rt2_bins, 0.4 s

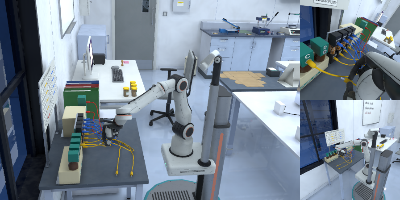R 585 153 124, 22 10 -97, 21 -98 -5, 0, tips 25 54 154, 27 80 156, 9 64 89, -14 61 80, -31 59 72. Base. Camera 560 1735 1109, -14 -91 -40, -99 13 4

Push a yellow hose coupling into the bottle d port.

0 173 110 140 129 130 90 255 128 128 128 128 128 128 128 128 128 128 128 128 128 128 128 128 128 128
